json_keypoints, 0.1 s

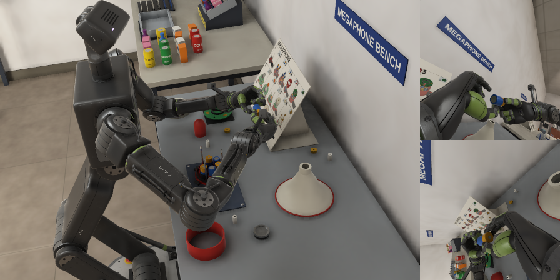R 501 -25 250, 1 100 1, 86 0 -51, 18, tips 16 29 125, 25 62 126, 6 62 125, -10 43 56, -22 42 51. L 500 32 251, 2 -100 1, -77 -2 -64, 26, tips 15 -19 125, 15 -75 125, 6 -43 75, -10 -41 66, -21 -39 60. Base. Camera 166 -1356 1163, 10 80 -59, 98 -18 -8
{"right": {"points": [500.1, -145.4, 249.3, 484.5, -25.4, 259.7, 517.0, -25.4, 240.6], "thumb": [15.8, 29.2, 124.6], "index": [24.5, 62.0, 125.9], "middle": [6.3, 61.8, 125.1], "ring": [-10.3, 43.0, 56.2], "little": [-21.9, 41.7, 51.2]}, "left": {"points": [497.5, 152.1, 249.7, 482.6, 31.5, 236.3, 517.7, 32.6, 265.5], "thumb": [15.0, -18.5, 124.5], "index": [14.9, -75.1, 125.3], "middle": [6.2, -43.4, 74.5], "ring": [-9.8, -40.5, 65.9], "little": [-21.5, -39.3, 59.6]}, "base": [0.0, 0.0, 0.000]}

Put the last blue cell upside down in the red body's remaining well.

{"right": {"points": [500.2, -145.9, 249.4, 490.8, -25.9, 256.2, 510.9, -25.9, 244.3], "thumb": [17.8, 47.3, 118.5], "index": [22.2, 50.8, 122.2], "middle": [6.3, 54.6, 122.2], "ring": [-10.6, 42.6, 55.7], "little": [-21.3, 40.9, 51.5]}, "left": {"points": [497.6, 138.2, 250.7, 485.1, 17.7, 239.0, 515.6, 18.7, 264.6], "thumb": [15.0, -22.5, 124.5], "index": [14.9, -70.1, 125.3], "middle": [6.2, -43.8, 74.4], "ring": [-10.5, -40.5, 66.0], "little": [-21.0, -39.3, 59.0]}, "base": [0.1, -0.1, 0.000]}
